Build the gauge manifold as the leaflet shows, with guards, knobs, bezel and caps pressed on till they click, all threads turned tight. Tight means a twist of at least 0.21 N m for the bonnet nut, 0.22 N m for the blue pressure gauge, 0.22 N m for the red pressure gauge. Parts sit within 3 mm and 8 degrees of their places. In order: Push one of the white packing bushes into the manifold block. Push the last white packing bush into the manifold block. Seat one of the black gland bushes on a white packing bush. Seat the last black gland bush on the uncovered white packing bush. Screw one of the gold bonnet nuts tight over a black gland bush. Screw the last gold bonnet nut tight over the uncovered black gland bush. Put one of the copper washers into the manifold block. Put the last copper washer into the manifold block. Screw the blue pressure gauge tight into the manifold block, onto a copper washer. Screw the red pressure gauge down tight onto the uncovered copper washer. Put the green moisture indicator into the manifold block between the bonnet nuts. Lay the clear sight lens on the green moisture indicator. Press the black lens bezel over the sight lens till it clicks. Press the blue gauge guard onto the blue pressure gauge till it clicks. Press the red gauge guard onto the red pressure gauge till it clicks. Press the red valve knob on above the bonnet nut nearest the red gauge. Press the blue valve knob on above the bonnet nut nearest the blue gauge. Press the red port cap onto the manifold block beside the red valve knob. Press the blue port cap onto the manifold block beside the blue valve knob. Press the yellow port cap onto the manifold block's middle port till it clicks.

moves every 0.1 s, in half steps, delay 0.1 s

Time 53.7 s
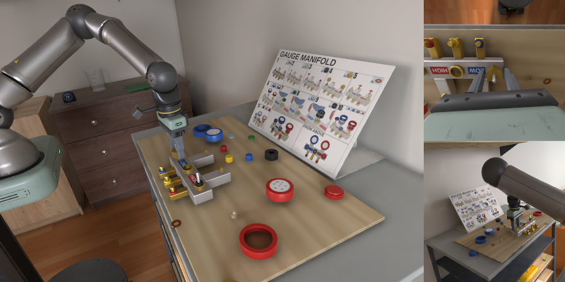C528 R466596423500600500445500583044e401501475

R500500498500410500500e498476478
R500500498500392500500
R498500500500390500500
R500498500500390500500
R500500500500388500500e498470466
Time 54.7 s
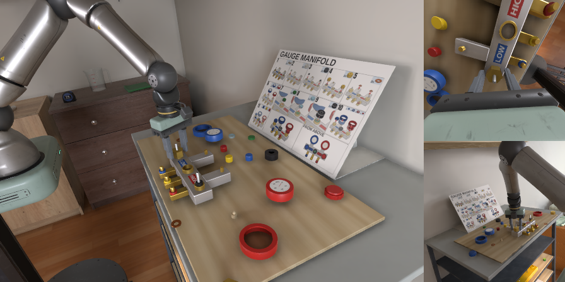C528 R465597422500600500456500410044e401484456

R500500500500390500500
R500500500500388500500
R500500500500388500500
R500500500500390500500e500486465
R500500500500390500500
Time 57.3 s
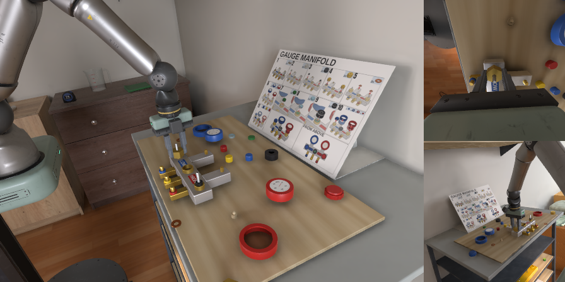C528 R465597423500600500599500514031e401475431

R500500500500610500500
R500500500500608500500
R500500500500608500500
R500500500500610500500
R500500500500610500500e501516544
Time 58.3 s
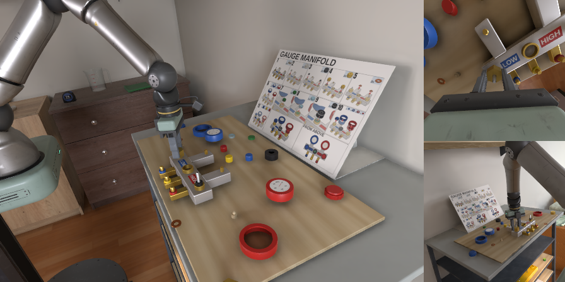C528 R465597423500600500471500404031e400483454

R500500500500610500500
R500500498500610500500
R500500498500610500500e503532542
R500500498500610500500
R500500500500610500500
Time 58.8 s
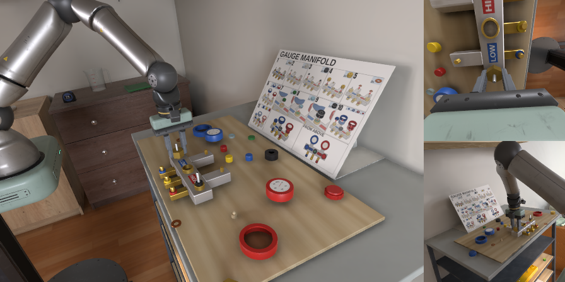C528 R465597423500600500401500489031e401491465

R500500500500604500500e504534534
R500500500500580500500
R500500500500552500513
R500500498500526500500
hold
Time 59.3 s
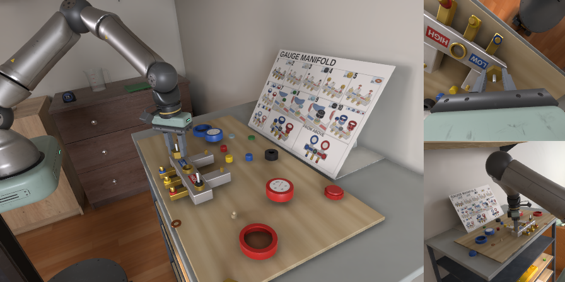C528 R466597423500600500414500551044e401497471

hold
R500500500500492500500
R500500500500454500500
R500500500500414500500e500476476
R500500500500396500500
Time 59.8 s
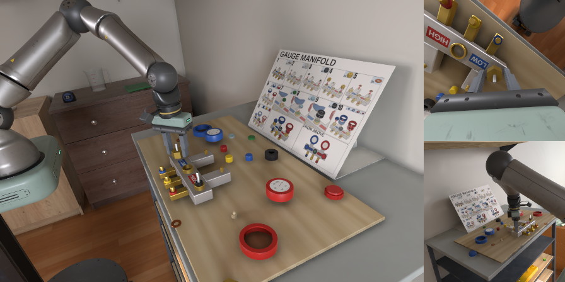C528 R466597422500600500405500530044e401494468

R500500502500394500500
R500500500500394500500e498472464
R500500500500394500500
R500500500500394500500
R500498498500394500500e500476464
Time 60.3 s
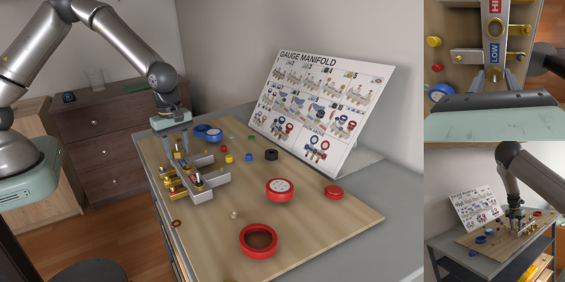C528 R466597422500600500425500434044e401485457

R500500500500394500500
R500500502500394500500
R500500500500394500500
R500500500500394500500
R500500500500396500500e501486467
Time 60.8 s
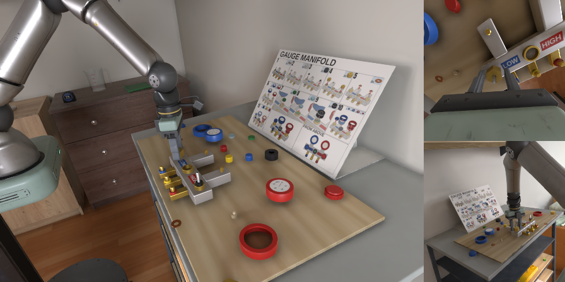C528 R466597423500600500528500404044e401480446

R500498500500396500500
R500500500500394500500
R500500498500394500500
R500500500500394500500
R500500500500394500500e499492470
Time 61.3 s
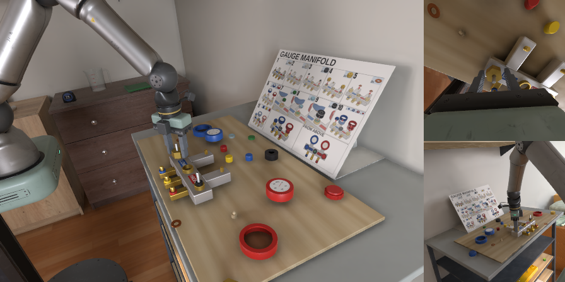C528 R466597422500600500593500464044e401476436

R500500500500394500500
R498500500500398500500
R500500500500416500500
R500500500500440500476
R500500500500468500500
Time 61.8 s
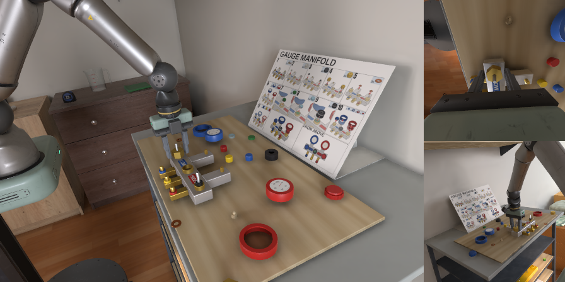C528 R465597423500600500584500555031e401475428

hold
hold
hold
hold
R500500500500546500500
R500500500500590500500e497504533
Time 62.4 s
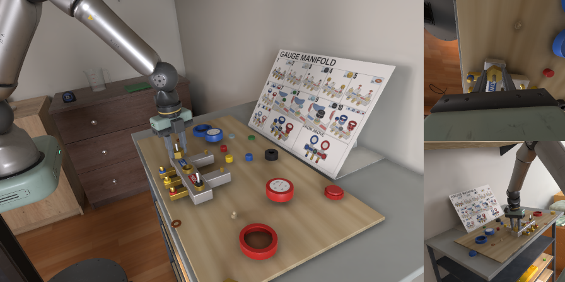C528 R466597423500600500593500537031e401475429

R500500500500604500500
R500500500500606500500
R500500498500606500500
R500500498500604500500e499510541
R500500498500606500500
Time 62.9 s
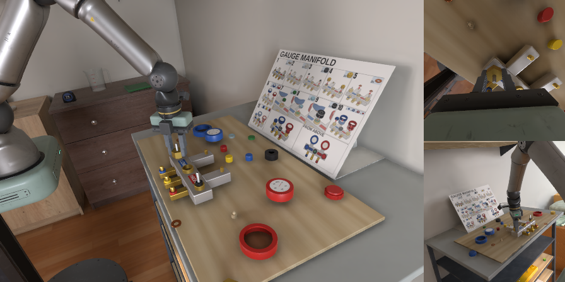C528 R465597423500600501581500441031e401477439

R500500500498606500500
R500500500498604500500
R500500500498604500500
R500500500498606500500e501518544
R500500500500606500500
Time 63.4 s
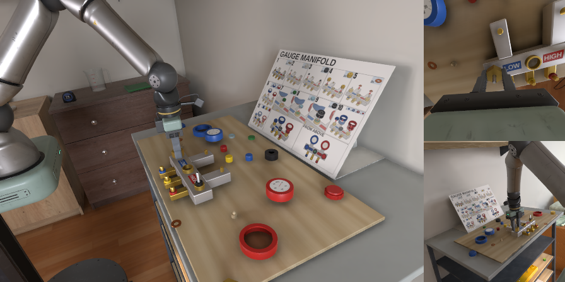C528 R465597423500600500502500400031e401481449

R500500500500604500500e501524544
R500500500500604500500
R500500500500606502500
R500500500500606502500
R500500500500604500500e503530540
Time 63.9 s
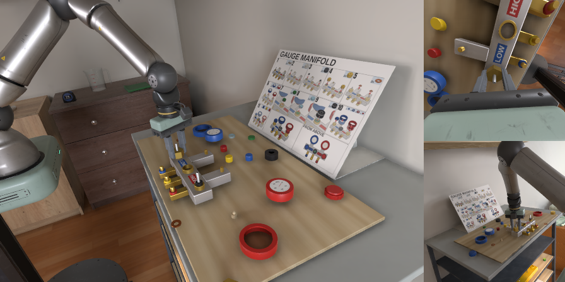C528 R465597423500600500411500454031e401487460

R500500500500602500500
R500500500500590502500
R500500500500574500500
R500500500500558500500
R500500500500544500500e503518516
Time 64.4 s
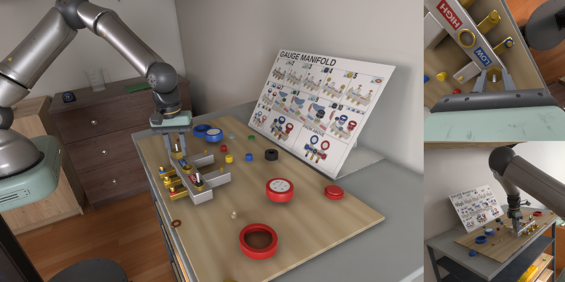C528 R465597423500600500402500521031e401494468

R500500500500532500500
R500500500500524500500
R500500500500514500500
hold
R500500500500504500500
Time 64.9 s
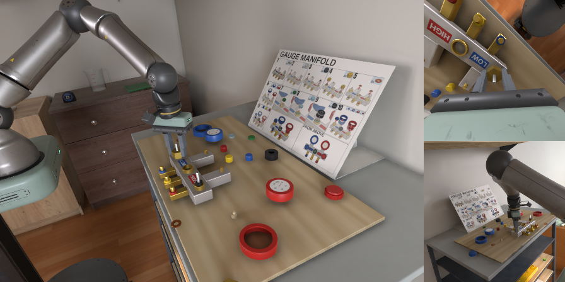C528 R466597423500600500408500538031e401496470

hold
R500500500500502500517
hold
hold
hold
R500496498
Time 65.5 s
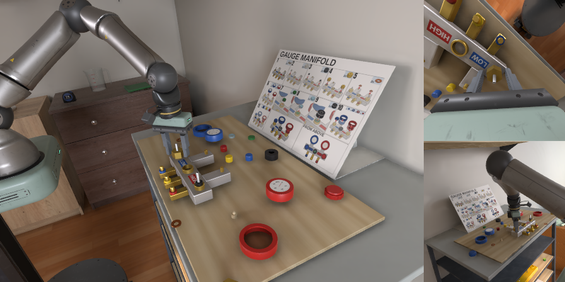C528 R466597423500600500408500539048e401496470

R500478498
R501460496
R506446477500490502500
R516444451500480502500
R525464423498468500500e530492450
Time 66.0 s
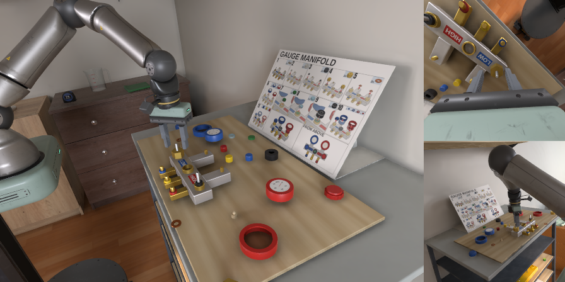C528 R468585415500600500404500529048e400491465

R530488402498458500500e546504439
R532500393498456500500e553508428
R534502391498456500500e552510424
R534502393498456498500e548514423
R534502393498456498500
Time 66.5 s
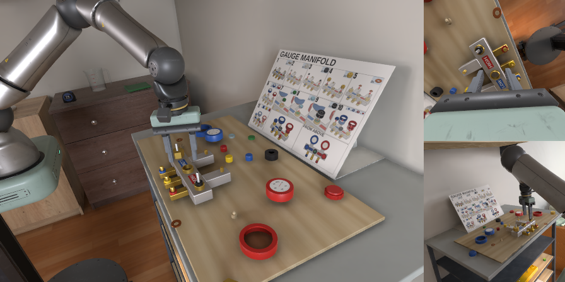C528 R476585388500600498400500491048e414493446

R532506393498454498500
R533514395498454498500
R533520395498456498500
R533522395498458498500e536542415
R533524395498456498500e532548413
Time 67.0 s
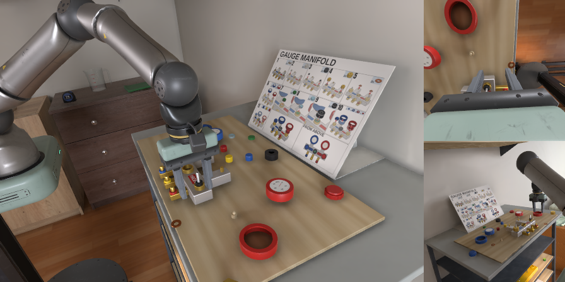C528 R486589358502600497413500450048e425501422

R533526397498456498500
R533524395498456498500
R533526395500456498497
R531524399499460496500
R529522408497462496500
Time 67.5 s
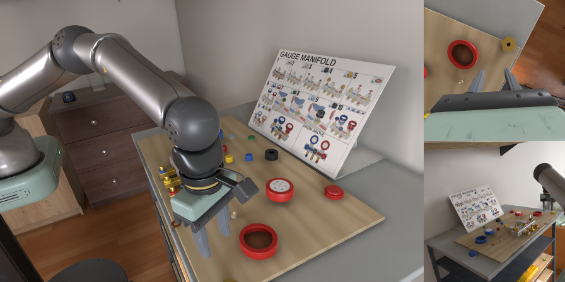C528 R495596327505600497444500417045e429517393

R523520431498470498500
R515520455500482498500
R509510480500492498500
R503502495
hold
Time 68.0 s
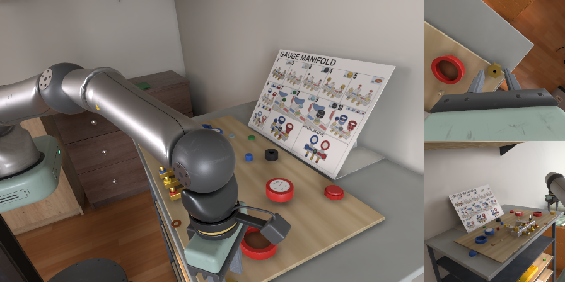C528 R498599318506600497455500411045e427529379

hold
hold
R500512500
R500524498
R500528498
R500522498500502500500
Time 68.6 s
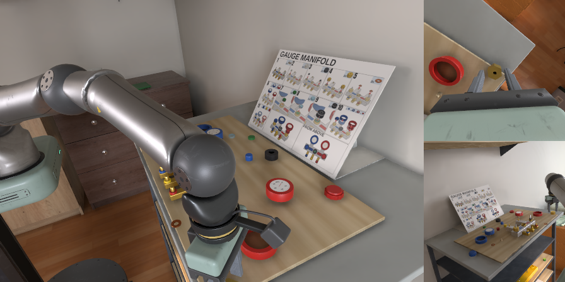C528 R498603318506600497455500411045e428531379

R500512500
R500504500500500500479
hold
hold
hold
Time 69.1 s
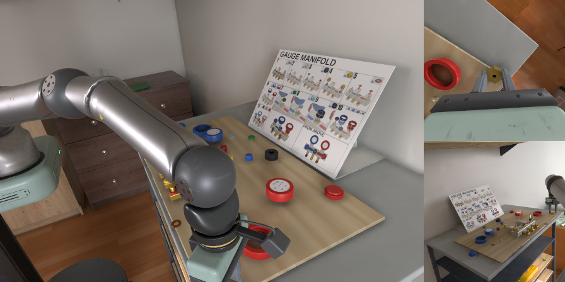C528 R498605318506600497455500411031e428531379

R500498502500498500500
R498488511500488500490
R494474523500474500500
R490466546500450500500e502440548
R487464565500428500500e500428559
R484464574500418500500e491424556
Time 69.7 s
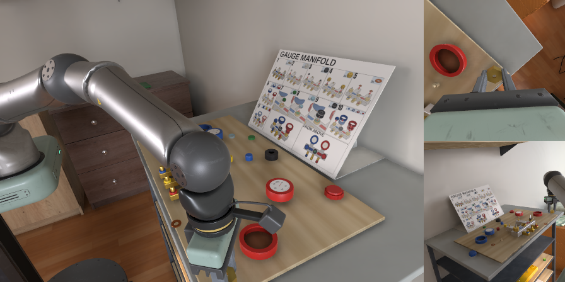C528 R496598328507600499490500400031e428519389

R483468576500412500500e484428547
R483472578500410500500e483436541
R481476576500412502500
R483478576500412502500
R483478578500410500500
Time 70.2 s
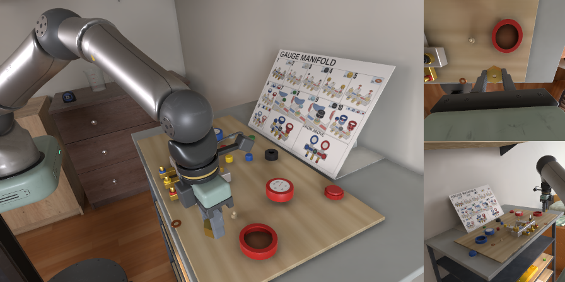C528 R491591349505600505568500427031e423501400

R483478576500412500500
R483478576500412500500
R483478576500412500500
R483480576500412500500e476464526
R482486574500416502500e480472526
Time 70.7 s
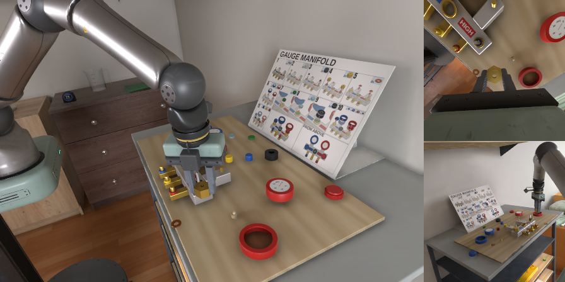C528 R486585370500600507600499504031e415488407

R483492568500422502500e481476519
R488496551500440500500
R494500534500460500500
R497502517500480500500
R499500506502494500500
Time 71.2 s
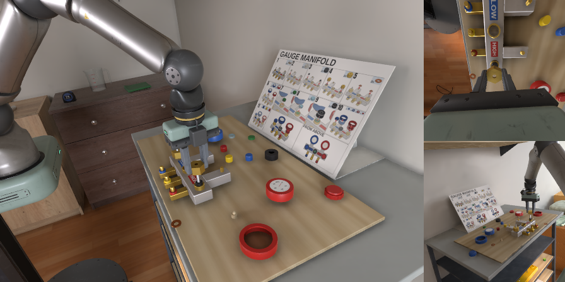C528 R483584383497600506586500551031e411484411

hold
hold
hold
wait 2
R500504498
R500508498
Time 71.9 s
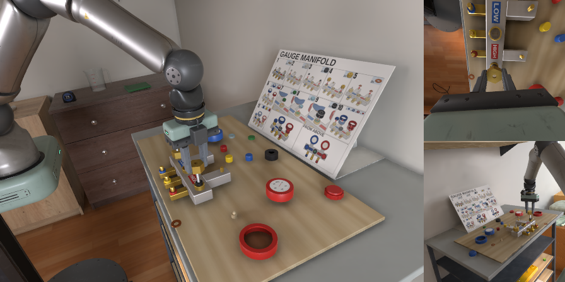C528 R483585383497600506586500551031e411484410

R500512500
R500514502
hold
hold
R498500498
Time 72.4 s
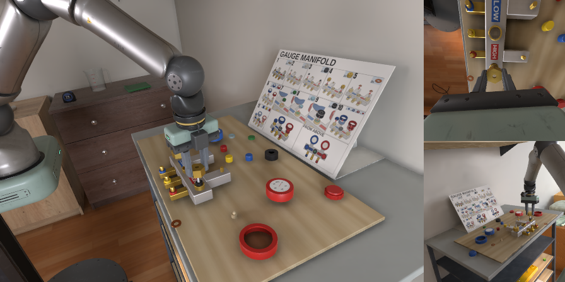C528 R483587383497600507586500551031e412485410

hold
R500502500
R502516500
R500532500
R500538500
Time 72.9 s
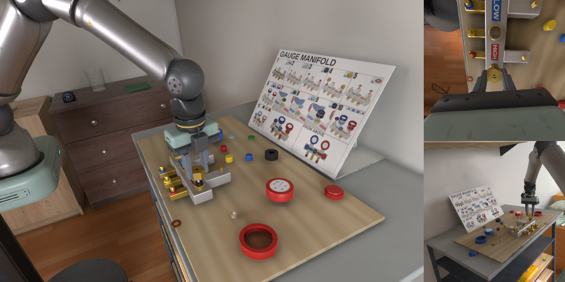C528 R483592383496600507586500551031e413486410

R500532500
R500520500
R500510500498508500500
R502504502498548500500
R502504502500592500500e505502530
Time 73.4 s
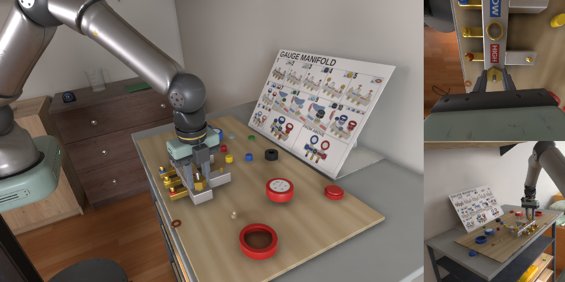C528 R483596383498600507596500528031e415488410

R502504502500612500500
R502504500500616500500
R502504500500616500500
R502504500500618500500e508510545
R502504500500618502500
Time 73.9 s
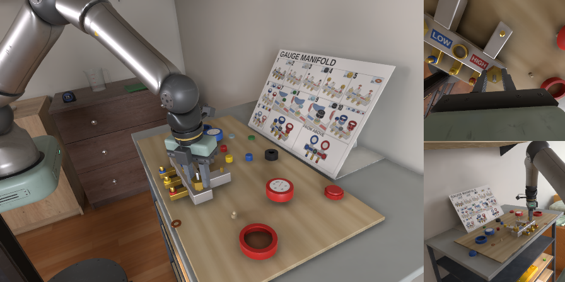C528 R484596383505600505576500435031e416489420

R502504500500616502500
R502504500500616500500
R500504498500616500500e511524551
R500504498500616500500
R500504498500618500500
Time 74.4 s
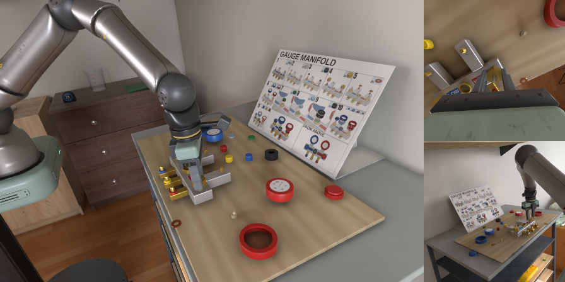C528 R484596382507600497465500406031e418494433

R500504498500618500500
R500504500500616500500e518542544
R500504500502616500500
R498504500502616500500
R498504500500616500500e517546530
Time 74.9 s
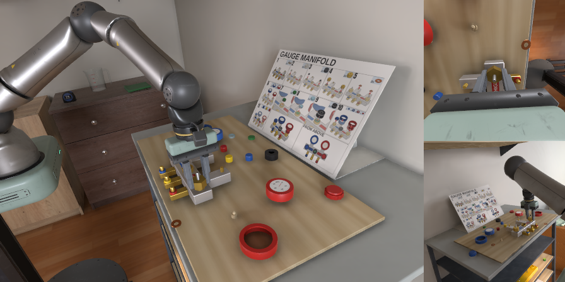C528 R483596382501600493401500489031e422504444

R498504500500618500500
R498504500500616500500
R498504502500616500500e514540512
R500504502500616500500
R500504502500612500500e513538506
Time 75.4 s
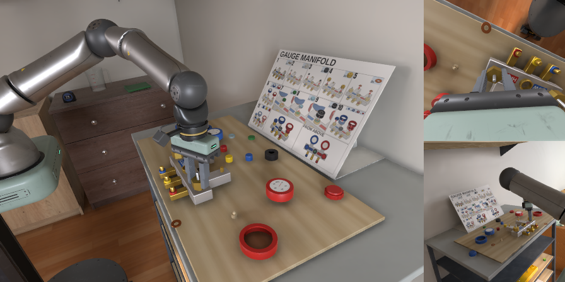C528 R483596382494600496437500577031e426514448

R500504502500586498500
R500504502500554500513
R500504500500526500500
R500502500500500498500
R500500500500454498500
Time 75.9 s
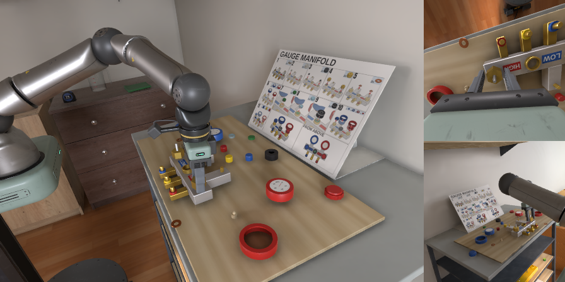C528 R483597382494600498470500596044e427518448

R502500502500410498500e490478502
R500498502500392500500
R500498500502390500500
R500498498502390500500e488464490
R500500500502390500500
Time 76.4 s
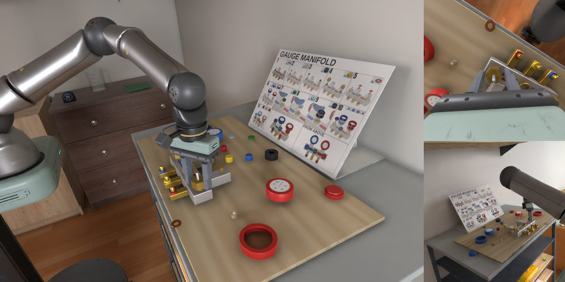C528 R483596382498600495406500534044e424509447

R500500502502388500500
R500500498502388500500e488464476
R500498500500390500500
R500500500500390500500
R502500498502390502500e490470463
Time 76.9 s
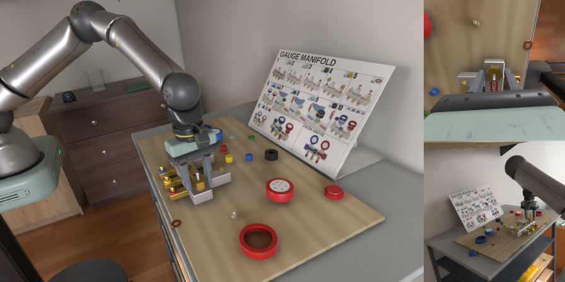C528 R483596382503600497432500426044e421499439

R502500500500390502500
R500498502500388502500
R500498500500388502500e492478463
R500500500500390502500
R500500502500390502500
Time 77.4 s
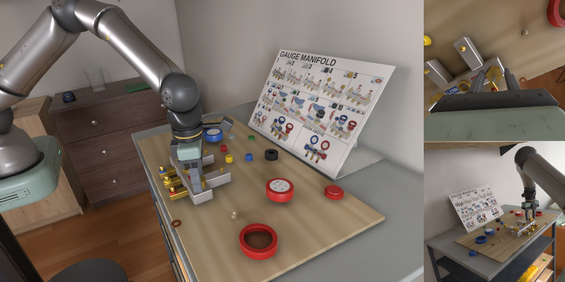C528 R483596383502600501532500405044e418493429

R500500498500390500500e492486467
R500500500500390500500
R500500502498388500500
R502498498498388500500
R500500500498390500500e493492471
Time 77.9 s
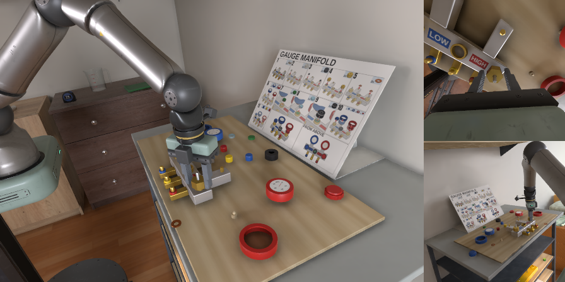C528 R483596382501600501596500473044e416489419

R500500500498390500500
R500500500498390500500
R500500498500394500500
R500500500500414500500e494494479
R500498500500438498481
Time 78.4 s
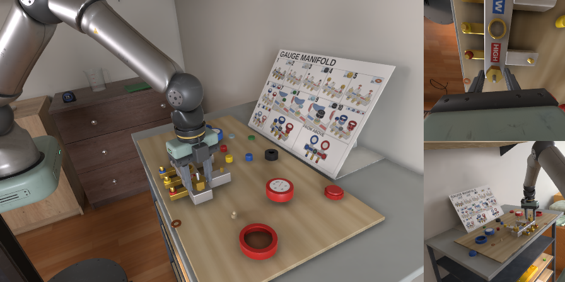C528 R483596382500600500576500565044e414487411

R500500502500468500500
R500500500500492500500
R500500500
hold
hold
R500500500500548500490
